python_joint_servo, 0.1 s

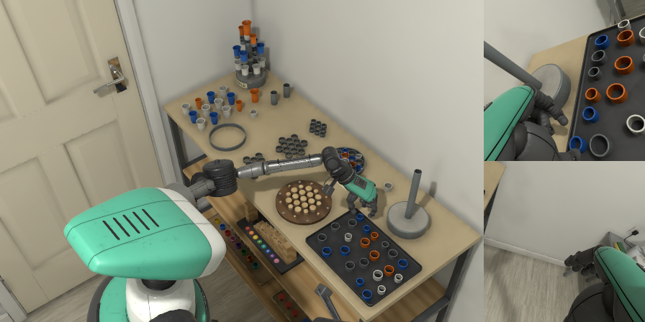R joints 77 68 -43 129 70 -95 52, 454 -229 262, 0 0 -100, 100 0 0, 96, tips 15 -12 123, 21 106 124, 4 106 125, -13 107 122, -28 104 102. L joints 65 44 -47 64 79 -59 -28, 661 299 45, 2 -2 -100, -82 57 -3, 21, tips 15 -22 124, 15 -72 126, 6 -44 74, -10 -40 66, -22 -39 60. Torso joints 221. Base. Camera 154 -680 1395, 11 69 -71, 97 -23 -8
right.servo_j([1.339, 1.186, -0.742, 2.257, 1.214, -1.654, 0.905])
right.gripper.move(0.096)
right.move_thumb(0.015, -0.012, 0.123)
right.move_index(0.021, 0.106, 0.124)
right.move_middle(0.004, 0.106, 0.125)
right.move_ring(-0.013, 0.107, 0.122)
right.move_little(-0.028, 0.104, 0.102)
left.servo_j([1.127, 0.766, -0.824, 1.124, 1.371, -1.035, -0.495])
left.gripper.move(0.021)
left.move_thumb(0.015, -0.022, 0.124)
left.move_index(0.015, -0.072, 0.126)
left.move_middle(0.006, -0.044, 0.074)
left.move_ring(-0.010, -0.040, 0.066)
left.move_little(-0.022, -0.039, 0.060)
torso.move(0.221)
base.move(0.000, 0.000, 0.000)

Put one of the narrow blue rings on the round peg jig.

left.servo_j([1.120, 0.767, -0.823, 1.123, 1.371, -1.029, -0.498])
left.move_thumb(0.015, -0.023, 0.124)
left.move_index(0.015, -0.071, 0.126)
left.move_little(-0.021, -0.039, 0.060)
